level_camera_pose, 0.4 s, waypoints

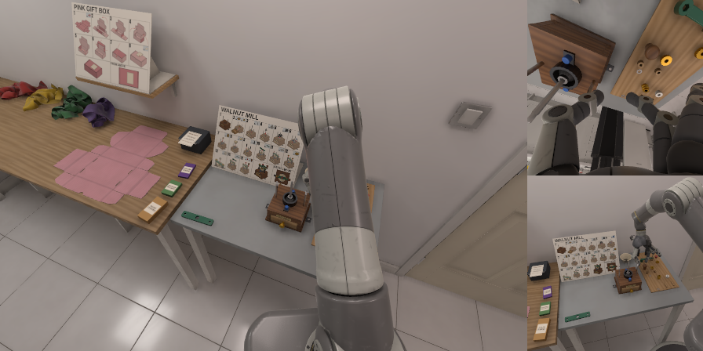R 217 742 594, -8 95 -31, 100 7 -5, 38, tips 0 -32 176, 30 123 159, 0 30 179, -30 122 159. Base. Camera 900, 0 74 67, 100 0 0
R554686399492595469600507495038t500500500i500500500m500500500r500500500 B500500500

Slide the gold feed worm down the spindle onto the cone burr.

R571696384502599489595502532039i500502498r500502498
